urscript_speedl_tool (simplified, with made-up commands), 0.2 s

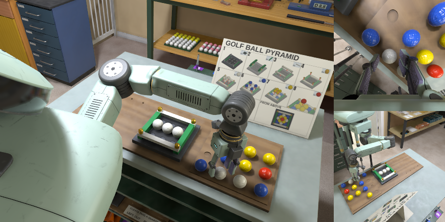R 195 649 505, 0 100 0, 94 0 35, 51. Base. Camera 703, 3 64 77, 100 -4 0

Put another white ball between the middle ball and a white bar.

speedl(in_tool([0.001, 0.002, 0.008, 0.00, 0.00, 0.00]), a=5)
rq_move(147)
set_base([0.000, 0.000, 0.00])
